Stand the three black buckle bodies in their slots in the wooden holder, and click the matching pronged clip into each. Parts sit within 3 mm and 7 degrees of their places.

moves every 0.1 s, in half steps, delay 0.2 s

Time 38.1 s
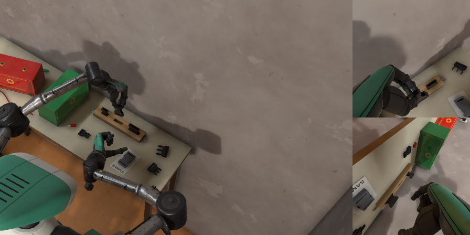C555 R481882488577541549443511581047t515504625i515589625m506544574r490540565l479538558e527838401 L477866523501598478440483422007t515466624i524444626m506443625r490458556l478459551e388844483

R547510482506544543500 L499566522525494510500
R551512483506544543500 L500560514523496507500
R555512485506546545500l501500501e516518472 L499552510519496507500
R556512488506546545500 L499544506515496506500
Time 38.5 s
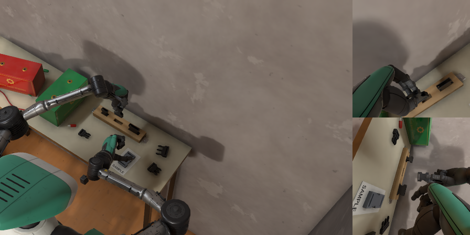C555 R490885483572564528470493595047t515505624i515589625m506544574r490540566l478539559e530844396 L477879528496600495444493417007t515466624i524444626m506443625r490457556l478459551e387848483

R558514490506544545500 L499538504513498506500
R556518492504544543500 L502532502512498504500
R556518492504544543500 L502528500510498503500
R553518493506544545500 L500524498506498501500
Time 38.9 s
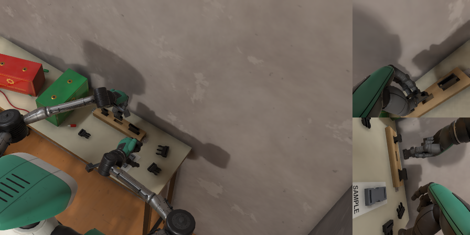C555 R501889480554584510505485599047t515505624i515589625m506544574r490540566l479539560e534848390 L477887530492600505446500416007t515466624i524444626m506443625r490457556l478459551e386852482

R549520495506544545500 L498520500
R543522494506544543500e507512477 L498510500502500500500e498498502
R539522495504542541500 L500504500i498510496
R531520498505538537500
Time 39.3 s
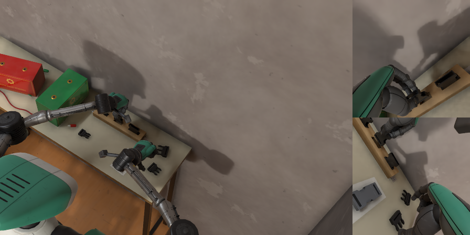C555 R510894479527596501539488591047t515505624i515589625m506544574r490540566l479539560e535852384 L477892530491599508447502416007t515466624i524444626m506443625r490457556l478459551e386853482

R520520499503532533500
R512520498503522523500
R508518497502514514500
R504512499
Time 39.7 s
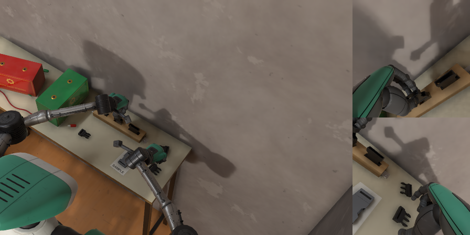C555 R514898478504600500561497579047t515505624i515589625m506544574r490540566l479539560e536855381 L477892530491599508446502416007t515466624i524444626m506443625r490457556l478459551e386853482

R502504500502502502500
hold
hold
hold
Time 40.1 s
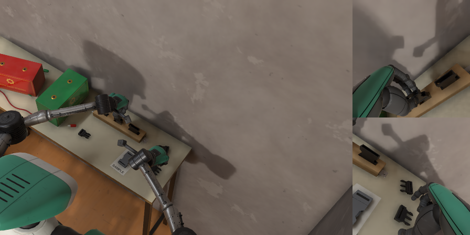C555 R515900478501600501563498578047t515505624i515589625m506544574r490540566l479539560e536856381 L477892530491599508446502416007t515466624i524444626m506443625r490457556l478459551e386853482

hold
R498514502498502500500t500505500i501494500 L500502500500496500500
R495526505 L498508500502494500500
R495530505t500505500i500494500 L498510500
R500520502t500504500i500494500 L500510500
R500518498t500504500i500494500 L500508500
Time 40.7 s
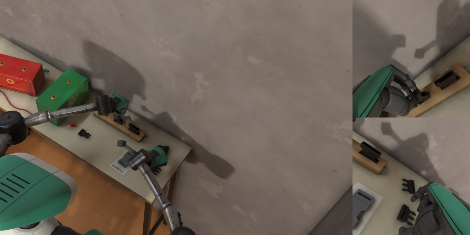C555 R514904479501600500564499577039t515509624i515583625m506544574r490540566l479539560e535857382 L477893530490599508449502414007t515466624i524444626m506443625r490457556l478459551e386853481

R500516498t500504500i500495500 L500510498
R500514500t500504500i500495500 L498512500
R500510500t500504500i500496500 L500514500
R500506500t500504500i500496500 L500514500
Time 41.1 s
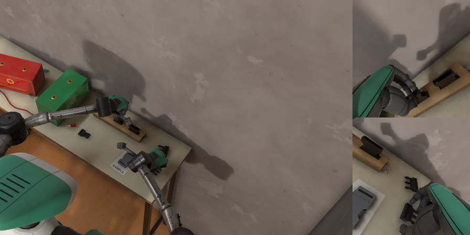C555 R515907479501600500564499577031t515514624i515576625m506544574r490540566l479539560e534859381 L477895530491599509449502414007t515466624i524444626m506443625r490457556l478459551e387854481

Rt500504500i500496500 L500512500
Rt500504500i500496500 L498510500
Rt500504500i500496500 L500506500
Rt500505500i500496500
